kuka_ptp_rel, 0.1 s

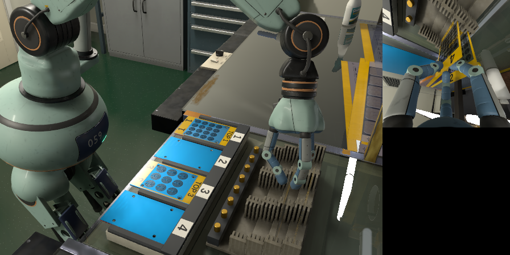R joints 5 38 79 -28 50 14, 608 -145 974, 13 -38 -91, 99 0 14, 15, tips 0 -16 147, 13 8 147, -13 7 147. Torso joints 284. Base. Camera 613 -677 1428, -29 77 -57, 93 36 1

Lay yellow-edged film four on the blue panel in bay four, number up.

PTP_REL {A1 0.02, A2 0.23, A3 0.01, A4 -0.09, A5 -0.20, A6 0.13}
GRIP(5.0)
SET_thumb({thumb_x 0.0, thumb_y 1.2, thumb_z 0.0})
SET_index({index_x -1.1, index_y -0.6, index_z 0.0})
SET_middle({middle_x 1.2, middle_y -0.7, middle_z 0.0})
